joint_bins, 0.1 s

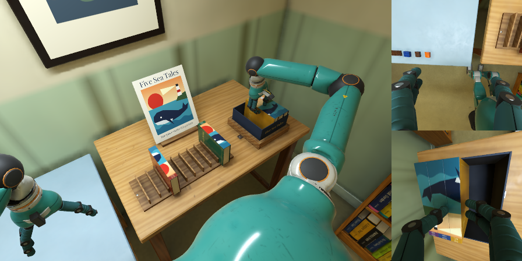R joints 122 100 -89 101 89 -96 -64, 487 -487 136, 0 -31 -95, -1 95 -31, 30, tips 0 -24 146, 12 24 147, -12 24 146. L joints 143 110 -82 123 -60 106 -42, 359 345 240, 0 0 -100, 0 -100 0, 126, tips 0 75 145, 12 -74 147, -12 -74 147. Torso joints 354. Base. Camera -28 170 783, 61 -37 -70, -56 -83 -5

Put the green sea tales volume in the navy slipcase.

128 128 128 127 129 128 127 72 128 127 128 128 129 128 128 129 128 128 128 128 128 128 128 128 255 128 128 128 128 128 128 128 128 128 128 128 128 128
